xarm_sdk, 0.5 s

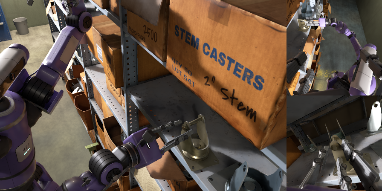R 658 41 101, 59 81 -8, 64 -52 -57, 28. L 195 191 379, 51 -60 -61, -52 -78 34, 128. Camera 723 -506 643, -24 76 -60, 95 30 0
right.set_servo_cartesian([658.1, 41.1, 100.9, -98.1, -55.1, -29.5])
right.set_gripper_position(189)
left.set_servo_cartesian([194.6, 190.7, 379.1, 150.8, -45.6, -11.7])
left.set_gripper_position(850)

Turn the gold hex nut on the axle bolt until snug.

right.set_servo_cartesian([659.4, 40.5, 99.7, -101.4, -62.9, -26.6])
left.set_servo_cartesian([194.8, 190.8, 379.0, 150.8, -45.6, -11.7])
